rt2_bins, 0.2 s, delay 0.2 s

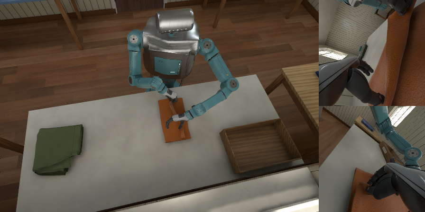R 395 70 58, 1 7 -100, 15 99 7, 0, tips 17 42 123, 21 58 125, 5 56 124. L 588 114 40, 43 -16 -89, -10 97 -22, 69, tips 15 -5 125, 21 -89 125, 4 -89 125. Base. Camera 1031 51 1208, -45 -5 -89, -16 99 3

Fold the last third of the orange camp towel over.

0 127 129 126 122 128 130 255 128 128 128 128 128 128 128 128 128 129 130 128 128 128 128 69 128 128 128 128 128 128 128 128 128 128 128 128
